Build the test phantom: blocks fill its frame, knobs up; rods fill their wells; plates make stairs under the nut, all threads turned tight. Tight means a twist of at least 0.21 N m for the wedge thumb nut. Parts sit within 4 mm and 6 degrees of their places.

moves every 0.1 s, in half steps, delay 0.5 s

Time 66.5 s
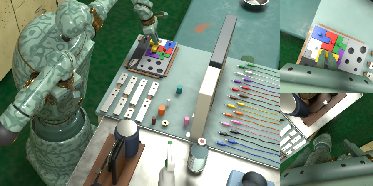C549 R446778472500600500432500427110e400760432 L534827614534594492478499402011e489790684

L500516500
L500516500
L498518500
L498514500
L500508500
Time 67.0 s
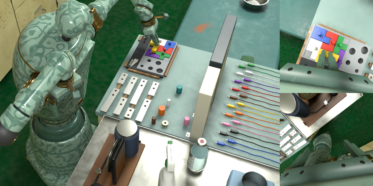C549 R446778472500600500432500427110e400760432 L535829614533594493478500402011e489790684

hold
L500502502502500500500
hold
hold
L498502502500500500510
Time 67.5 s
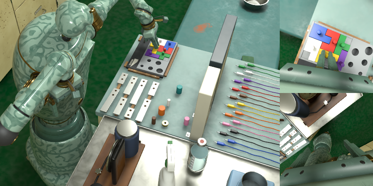C549 R446778472500600500432500427110e400760432 L535833614534594493478500402011e489791684

L498502502500500500508
L500498500
L500492500
L500484500
L498472500
L500464496
L505474482502500502500
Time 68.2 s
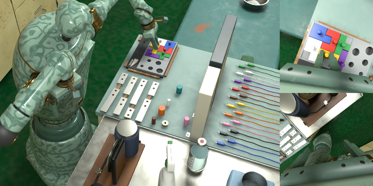C549 R446778472500600500432500427110e400761432 L535833614534594493478500402019e488792684

L513488465502498506523
L523498435503496510500e568442447
L530500412503496512500e586434422
L534498396503496514500
L536500388501496516500
